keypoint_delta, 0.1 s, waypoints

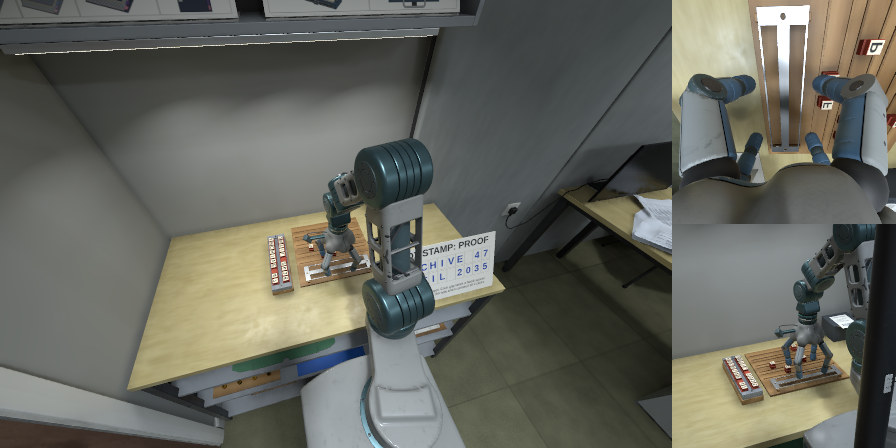R 5 687 504, 0 100 0, 53 0 85, 102, tips 0 -61 158, 61 0 158, 0 61 158, -61 0 158. Base. Camera 753, 0 71 70, 100 0 0

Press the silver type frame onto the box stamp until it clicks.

R502508500503500503497500497t500501500i500500500m500500500r500500500 B500500500
